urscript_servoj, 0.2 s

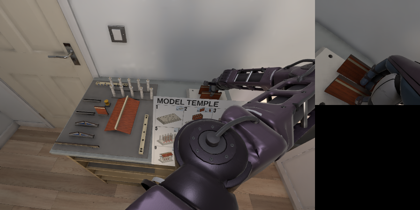R joints 81 121 -119 92 47 -30 76, 143 -665 85, 3 0 -100, 33 -94 1, 19, tips 12 24 105, 19 56 106, 6 54 106, -8 34 55, -18 33 50. Torso joints 747. Base. Head -56 50. Camera 91 -68 613, 36 -53 -77, -83 -56 0
servoj([1.4119, 2.1174, -2.0710, 1.6070, 0.8229, -0.5253, 1.3245])
rq_move(196)
set_thumb([0.012, 0.024, 0.105])
set_index([0.019, 0.056, 0.106])
set_middle([0.006, 0.054, 0.106])
set_ring([-0.008, 0.034, 0.055])
set_little([-0.018, 0.033, 0.050])
set_torso([0.747])
set_base([0.000, 0.000, 0.0000])
set_head([-0.9809, 0.8766])

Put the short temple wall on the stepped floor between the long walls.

rq_move(200)
set_thumb([0.013, 0.024, 0.105])
set_index([0.020, 0.054, 0.105])
set_middle([0.006, 0.055, 0.106])
set_ring([-0.008, 0.033, 0.055])
set_base([0.000, 0.000, 0.0003])
set_head([-0.9781, 0.8758])
